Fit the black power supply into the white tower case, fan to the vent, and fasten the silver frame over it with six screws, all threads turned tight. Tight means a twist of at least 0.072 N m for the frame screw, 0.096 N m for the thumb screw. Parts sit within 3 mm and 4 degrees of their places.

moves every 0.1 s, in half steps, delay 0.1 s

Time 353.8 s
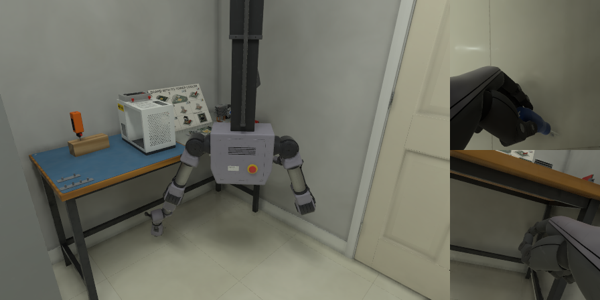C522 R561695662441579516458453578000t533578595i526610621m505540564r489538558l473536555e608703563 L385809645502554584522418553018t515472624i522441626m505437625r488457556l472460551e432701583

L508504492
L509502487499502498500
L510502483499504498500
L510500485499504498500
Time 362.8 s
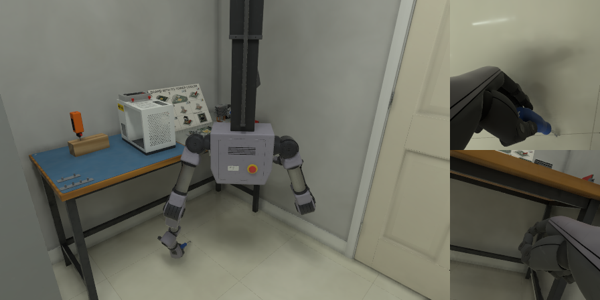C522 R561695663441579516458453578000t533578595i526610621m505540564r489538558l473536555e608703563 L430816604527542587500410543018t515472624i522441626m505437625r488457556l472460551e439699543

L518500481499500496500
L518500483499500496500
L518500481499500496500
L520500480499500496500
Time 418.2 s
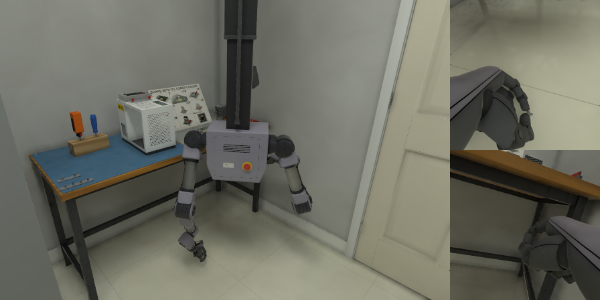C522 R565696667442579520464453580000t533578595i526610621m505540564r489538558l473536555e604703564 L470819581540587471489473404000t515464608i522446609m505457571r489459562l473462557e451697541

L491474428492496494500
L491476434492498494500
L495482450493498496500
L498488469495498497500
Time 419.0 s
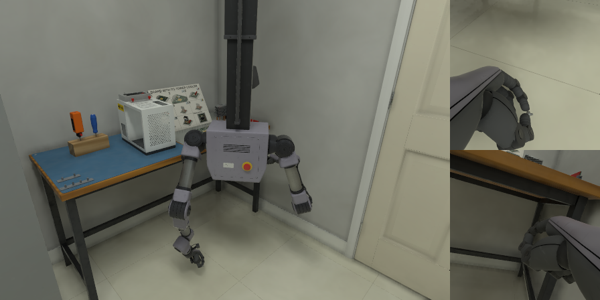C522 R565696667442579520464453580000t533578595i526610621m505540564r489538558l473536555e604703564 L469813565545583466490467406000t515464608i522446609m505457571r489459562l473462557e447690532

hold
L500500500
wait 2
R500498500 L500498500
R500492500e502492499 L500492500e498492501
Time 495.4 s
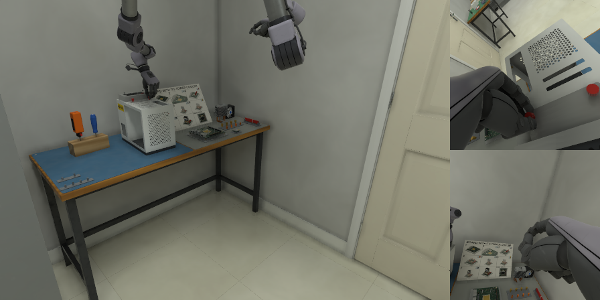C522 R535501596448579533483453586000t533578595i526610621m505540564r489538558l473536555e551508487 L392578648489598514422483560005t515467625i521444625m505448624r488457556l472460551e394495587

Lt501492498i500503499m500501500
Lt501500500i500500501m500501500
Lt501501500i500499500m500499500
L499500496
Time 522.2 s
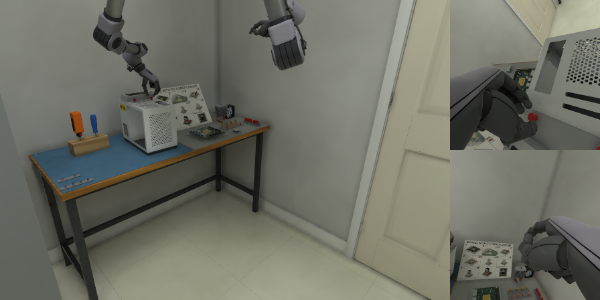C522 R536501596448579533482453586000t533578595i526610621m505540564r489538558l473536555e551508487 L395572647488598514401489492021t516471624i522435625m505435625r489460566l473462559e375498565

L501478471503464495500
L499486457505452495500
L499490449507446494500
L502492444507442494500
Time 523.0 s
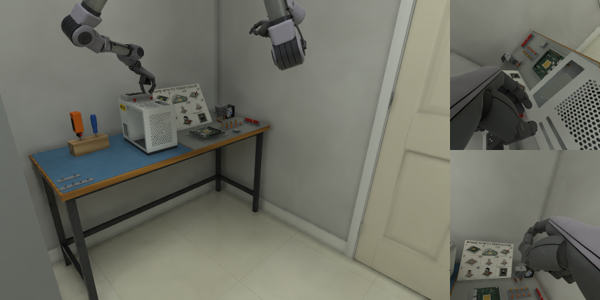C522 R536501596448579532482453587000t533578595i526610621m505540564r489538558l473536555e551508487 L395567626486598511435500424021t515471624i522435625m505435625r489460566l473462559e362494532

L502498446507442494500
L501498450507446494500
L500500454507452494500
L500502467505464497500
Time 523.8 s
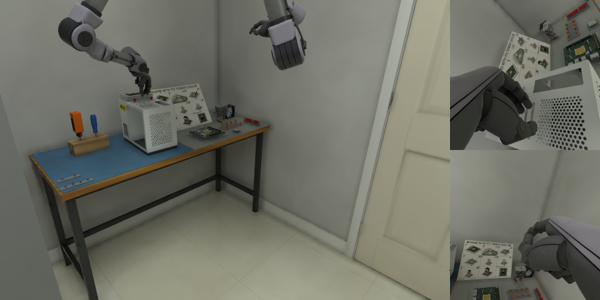C522 R536501596448579533483453586000t533578595i526610621m505540564r489538558l473536555e551508487 L395567614486598510475506404021t515471624i522435625m505435625r489460566l473462559e372496512

hold
hold
B497507494
B492520485
B487535474
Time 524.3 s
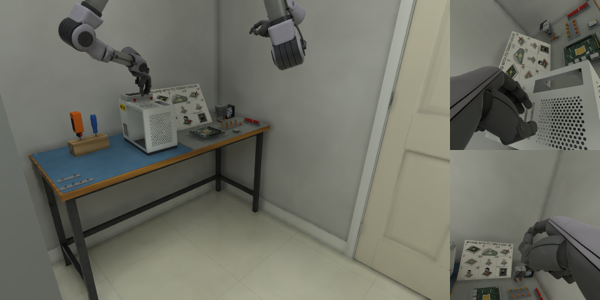C522 R534501594449579533484453587000t533578595i526610621m505540564r489538558l473536555e547508485 L394567615486598511473506404021t515471624i522435625m505435625r489460566l473462559e369496514

B482547465
B479555458
B478558456
B479556458
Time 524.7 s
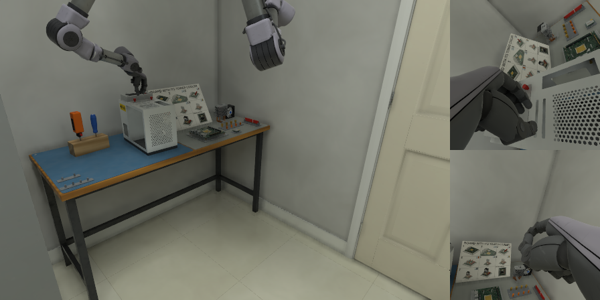C522 R520501586453579539494453588000t533578595i526610621m505540564r489538558l473536555e522508477 L383567623487598512462506408021t515471624i522435625m505435625r489460566l473462559e347496525

B481551461
B485540469
B490526479
B495512490
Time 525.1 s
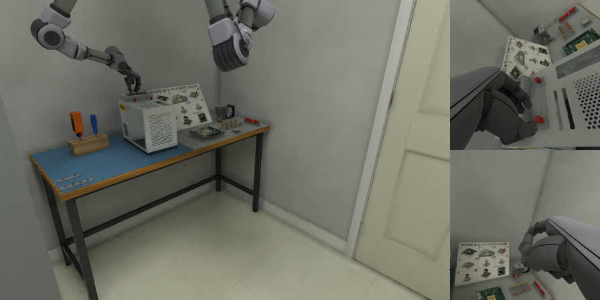C522 R508501581457579543502453588000t533578595i526610621m505540564r489538558l473536555e499508472 L375567630488598513454506412021t515471624i522435625m505435625r489460566l473462559e330496536

hold
hold
hold
hold
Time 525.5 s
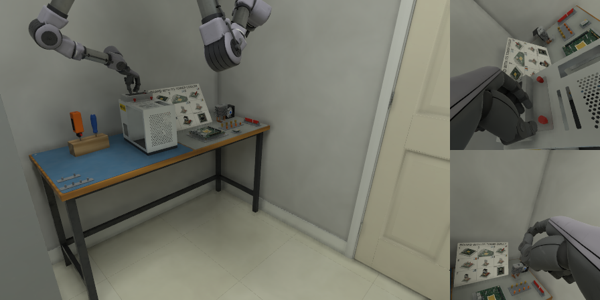C522 R508501581457579543502453588000t533578595i526610621m505540564r489538558l473536555e499508472 L375567630489598513454506412021t515471624i522435625m505435625r489460566l473462559e330496536

hold
L502508501
L505516505
L505520505
L501518502
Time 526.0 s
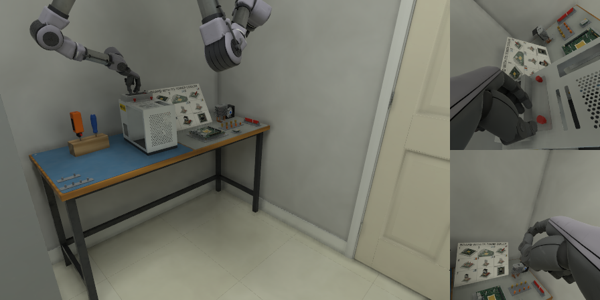C522 R508501581457579543502453588000t533578595i526610621m505540564r489538558l473536555e499508472 L376569631489598513454506412021t515471624i522435625m505435625r489460566l473462559e332498536

L498514501
L500510500
hold
hold
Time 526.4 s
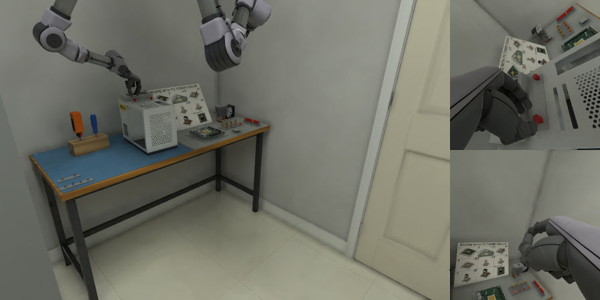C522 R508501581457579543502453588000t533578595i526610621m505540564r489538558l473536555e499508472 L376572631488598513454506412021t515471624i522435625m505435625r489460566l473462559e334499536

hold
hold
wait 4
L502504499503468495500
L504510501508432490500
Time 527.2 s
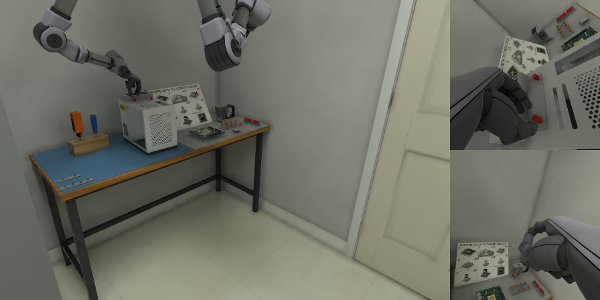C522 R508501581457579543502453588000t533578595i526610621m505540564r489538558l473536555e499508472 L376572631488598513460507409021t515471624i522435625m505435625r489460566l473462559e335500535

L506514500511402487500
L503514503513388486500
L501512504514380484500
L502512501514376484500
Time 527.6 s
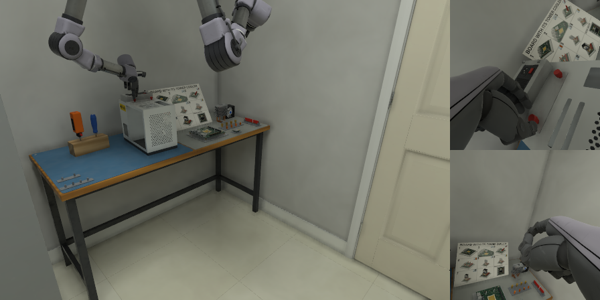C522 R508501581457579543502453588000t533578595i526610621m505540564r489538558l473536555e499508472 L376575631490599513545516412021t515471624i522435625m505435625r489460566l473462559e355508532

L501510502515376486500
L501508502515378486500
L501508502512376484500
L500508500510380485500
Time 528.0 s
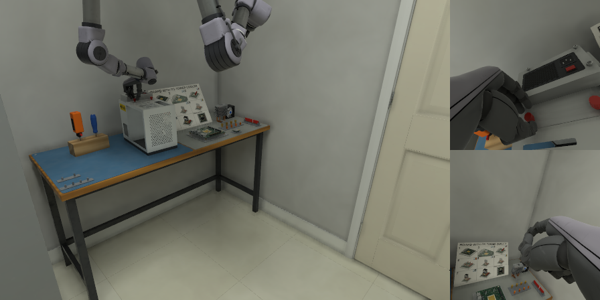C522 R508501581457579543502453588000t533578595i526610621m505540564r489538558l473536555e499508472 L376577632490599514594514468021t515471624i522435625m505435625r489460566l473462559e373514544

L500504500509392487500
L498502501508410490500
L500500500505444495500
hold
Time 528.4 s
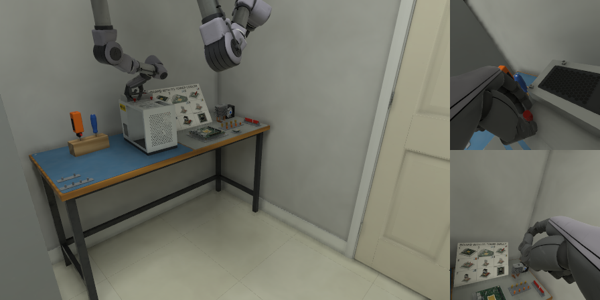C522 R508501581457579543502453588000t533578595i526610621m505540564r489538558l473536555e499508472 L376577632489598514595507531021t515471624i522435625m505435625r489460566l473462559e379514559

hold
hold
Lt500499500i500501500m500501500
Lt500496500i500504500m500504500
Li500504500
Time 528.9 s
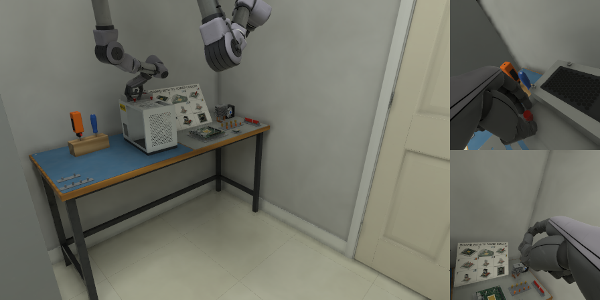C522 R508501581457579543502453588000t533578595i526610621m505540564r489538558l473536555e499508472 L376577632489598513595507531016t516469624i522438625m505438625r489460566l473462559e379514559

Lt499496500i500505500m500504500
Lt499496500i500505500m500504500
Lt500496500i500505500m500504500
Lt500496500i500499500m500504500
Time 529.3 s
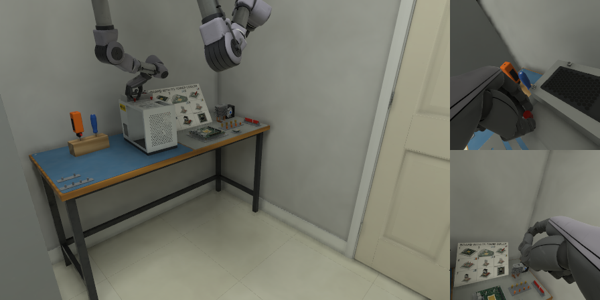C522 R508501581457579543502453588000t533578595i526610621m505540564r489538558l473536555e499508472 L376577632489598513595507531008t515465625i522440626m505442625r489460566l473462559e379514559

Lt500501500m500502500
Lt501496498i500505498m500501499
Lt501491497i499508498m500503498r500500497l500500498
L500502500500504500500t501492498i499506499
L500500500497532503500t501492498i500506499r500500497l500500497
L502500499492564508500m500503499r500500497
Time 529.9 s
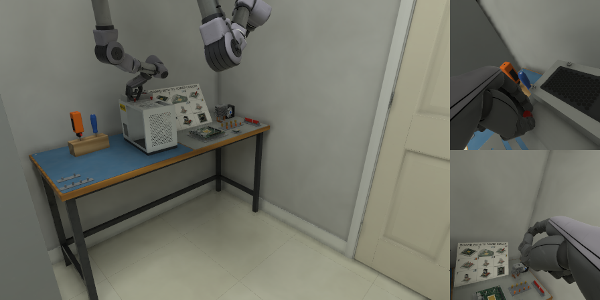C522 R508501581457579543502453588000t533578595i526610621m505540564r489538558l473536555e499508472 L376577632489599513597508523006t515463624i521442626m505442625r489460563l473462557e379514557

L502502499491592513500l500500498
L500502500490606515500t500491497m500504498r500500497l500500498
L499500498488612516500t500490497i499507497m500505498r500499497l500500498
L500500500488614516500t500489496l500499498
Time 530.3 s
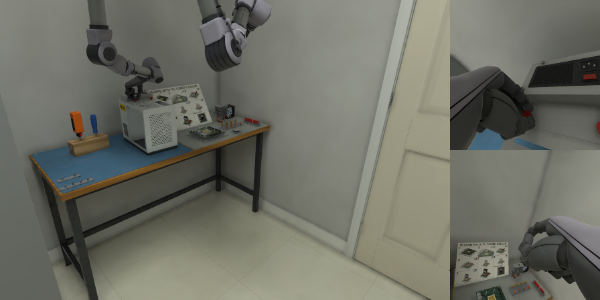C522 R508501581457579543502453588000t533578595i526610621m505540564r489538558l473536555e499508472 L376577632489599512587516453006t515463624i521442626m505443625r489459559l473462554e372513542

L500500500490614515500r500499498l500499498
L500500500489616513500r500499498l500499498
L500500500489618513500m500506497
L500500500489616513500
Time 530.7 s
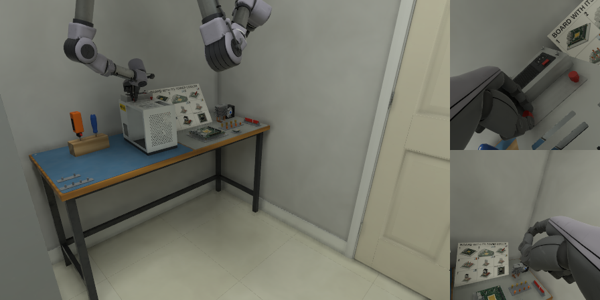C522 R508501581457579543502453588000t533578595i526610621m505540564r489538558l473536555e499508472 L376578631489599512524515404005t514463624i521443625m505442625r488458557l473461552e354508532

L500500500489608513500t502489497r500499499l500499499
L500498500491600513500
L500498500490594511500
L500500500490590511500
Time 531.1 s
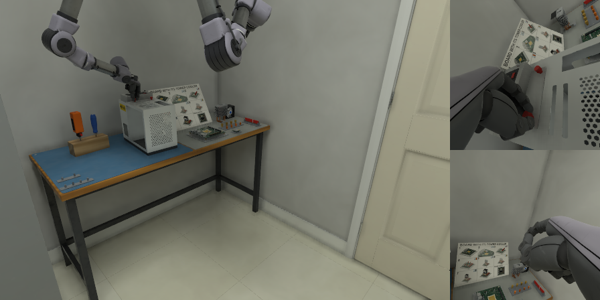C522 R508501581457579543502453588000t533578595i526610621m505540564r489538558l473536555e499508472 L376578631489598513460508408005t515463624i521443625m505442625r488457556l472460551e337501536

L501500502489592513500
L500500500489598513500
L500500500487604514500
L500500500485608514500
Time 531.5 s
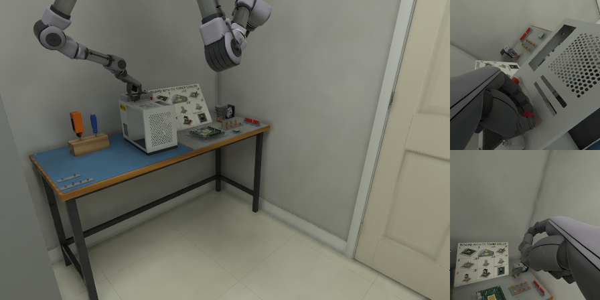C522 R508501581457579543502453588000t533578595i526610621m505540564r489538558l473536555e499508472 L376578631488598514408495461005t515464624i521444625m505443625r488457556l472460551e325494552

L500500500486614516500
L500498500485616514500
L501498502486616516500
L501500502484616517500t500487495i500504499m500503498l500499500
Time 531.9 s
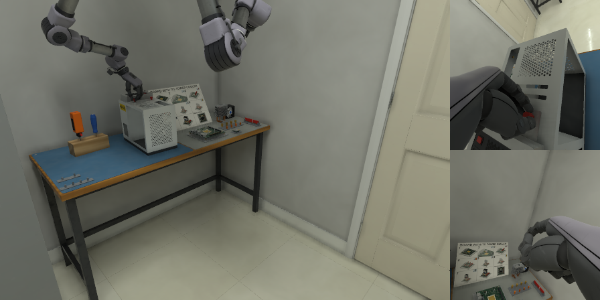C522 R508501581457579543502453588000t533578595i526610621m505540564r489538558l473536555e499508472 L376577631489598515410484540006t516465625i521444625m505444624r488457556l472460551e331496569

L501500502484614517500
L502498501486602516500
L504498501490588515500
L504498499492556510500
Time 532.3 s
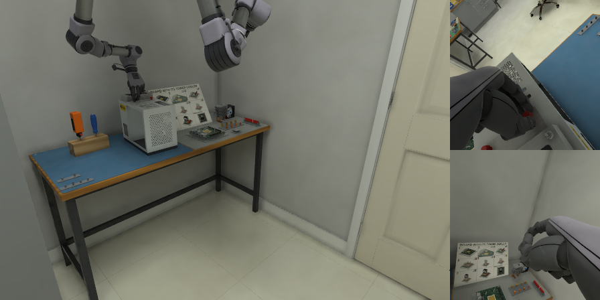C522 R508501581457579543502453588000t533578595i526610621m505540564r489538558l473536555e499508472 L375578631490599514455483588006t516464624i521443625m505444624r488457556l472459551e351505576

L504498499495524505500
hold
hold
Lt499489497i500504499m500502500
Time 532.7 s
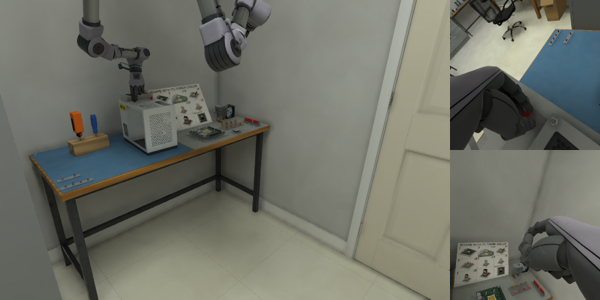C522 R508501581457579543502453588000t533578595i526610621m505540564r489538558l473536555e499508472 L375578632490599513472484595006t516464624i521443625m505444624r488457556l472459551e354506577

Lt499496499i500502500m500501500
Lt500501500i500499500m500499500
hold
Lm500499500
Lt500500499i500499500m500498500
Lt500501500i500498500m500497500
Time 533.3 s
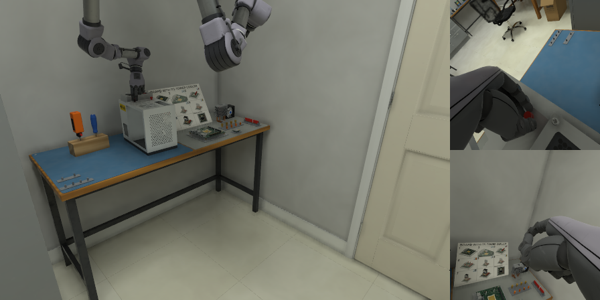C522 R508501581457579543502453588000t533578595i526610621m505540564r489538558l473536555e499508472 L376577631489599513472484595010t516467624i521441626m505442624r488457556l472459551e355506577

Lt500503500i500496500m500497500
Lt500503500
hold
L500500500500498500500i500498500m500498501r500502505l500502504
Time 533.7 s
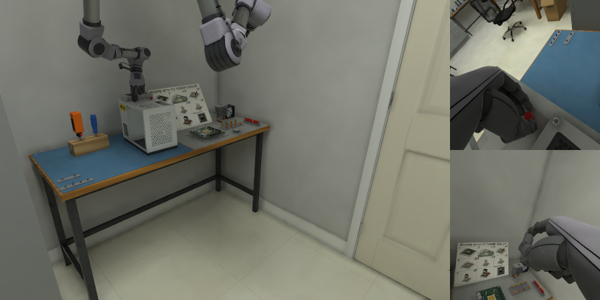C522 R508501581457579543502453588000t533578595i526610621m505540564r489538558l473536555e499508472 L376577631489599513472484595017t516470624i522438626m505440624r488457556l472459551e355506577

L500500500503474497500m500498501r500503506l500501504
L498500501507444494500t499500500m500497501r500502508l500501504
L496500499510414489500l500501504
L499502498512396484500r500500504l500501504
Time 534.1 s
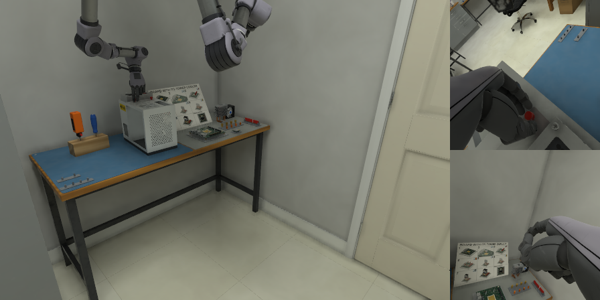C522 R508501581457579543502453588000t533578595i526610621m505540564r489538558l473536555e499508472 L376577632488598513449482584019t515471624i522436625m505437625r489460563l473461555e345503575

L499500496514388482500l500501503
L501500498514386482500
L501500498514386482500
L501500498514384482500
